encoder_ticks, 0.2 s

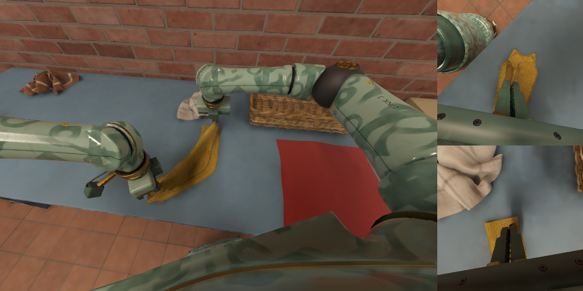R joints 92 25 -93 90 96 -99 116, 580 -117 78, 28 -10 -95, -31 -95 1, 4. L joints 111 34 -116 131 108 -82 42, 354 123 77, -1 0 -100, 98 22 -1, 4. Torso joints 275. Base. Head -15 55. Camera 162 -18 499, 55 -15 -82, -26 -97 0
3097,2328,993,3067,3136,920,3365,4,3307,2431,731,3534,3272,1118,2525,4,275,0,0,2048,1876,2673

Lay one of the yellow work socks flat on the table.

3072,2302,992,3023,3102,947,3343,3,3276,2445,719,3513,3234,1126,2500,2,275,0,0,2048,1876,2673
